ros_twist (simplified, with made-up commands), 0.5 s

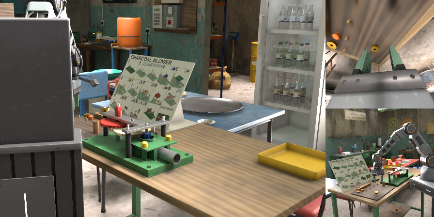R 486 -109 104, -1 0 -100, -95 31 1, 47. Base. Camera -1087 -109 474, 95 -22 -24, -22 -97 1

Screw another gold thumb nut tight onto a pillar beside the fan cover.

twist: {linear: {x: 0.061, y: 0.043, z: -0.067}, angular: {x: 0.00, y: 0.00, z: 0.22}}
gripper: {position: 0.047}
cmd_vel: {linear: {x: 0.000, y: 0.000}, angular: {z: 0.000}}
